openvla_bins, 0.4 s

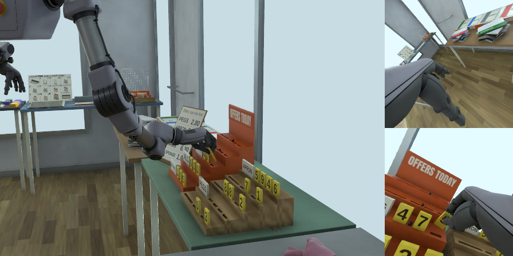R 64 82 1626, 58 69 43, 78 -63 -3, 0, tips 14 40 124, 21 56 125, 5 56 125, -12 43 56, -28 40 51. L -834 -173 2021, 2 98 19, -24 19 -95, 96, tips 15 12 123, 26 -105 124, 5 -106 125, -16 -106 122, -40 -102 103. Base. Camera 547, -2 -98 -19

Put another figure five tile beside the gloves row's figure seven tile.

128 133 131 128 128 128 0 128 128 128 128 128 128 128 128 128 128 128 128 128 128 128 128 128 128 128 128 128 255 128 128 128 128 128 128 128 128 128 128 128 128 128 128 128 128 128 128
